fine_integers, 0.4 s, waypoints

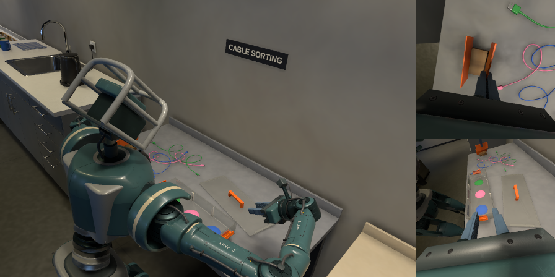R 401 -277 210, 1 84 -54, 100 0 1, 31. L 445 613 93, 1 1 -100, 17 -99 0, 2. Base. Camera -323 -706 917, 64 60 -48, 71 -70 7
40144,-27726,20957,-16099,-16233,-8979,3065,44475,61265,9255,-31246,-2674,-209,167,0,0,0

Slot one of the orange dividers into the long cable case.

40141,-27727,20965,-16093,-16245,-8980,3065,43885,56756,14579,-31256,-2554,-216,0,-22,16,2
